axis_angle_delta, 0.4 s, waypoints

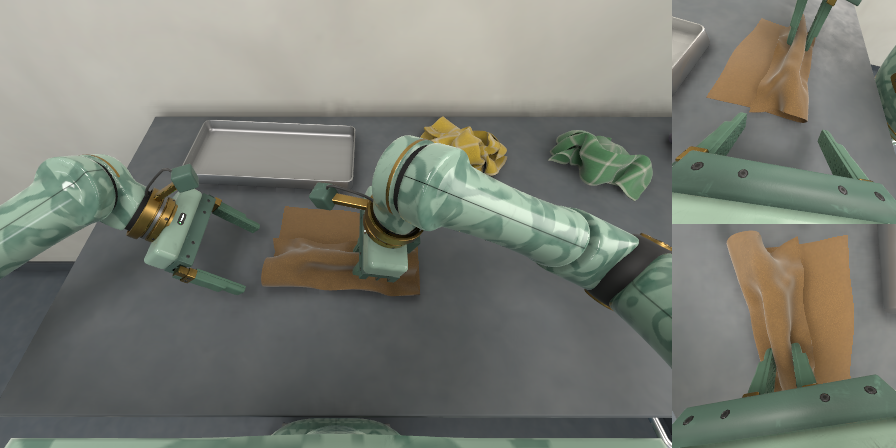R 379 -38 901, 13 20 -97, 99 -5 12, 22. L 388 145 901, -3 -71 -71, -100 5 0, 100. Base. Head 0 55. Camera 156 0 1317, 57 0 -82, 0 -100 0

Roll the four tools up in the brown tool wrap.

right position: -2.2 -0.1 -0.4; rotation: 0.10 0.99 0.00 5.1; gripper: 1.8
base: 0.0 0.0 0.0
